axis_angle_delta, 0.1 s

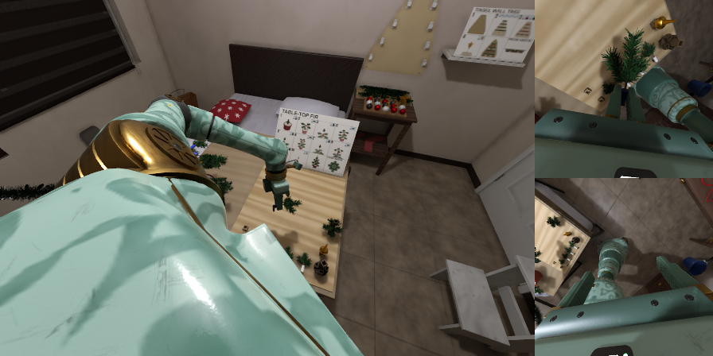R 338 -235 650, 0 0 -100, 0 -100 0, 110. L 311 369 230, -8 -28 -96, -29 -91 29, 11. Base. Head 56 49. Camera 60 65 819, 37 55 -75, 83 -56 0

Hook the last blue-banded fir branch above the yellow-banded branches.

right position: 0.0 0.0 0.0
left position: -2.9 4.5 3.7; rotation: -0.02 0.03 -1.00 19.3; gripper: 0.0
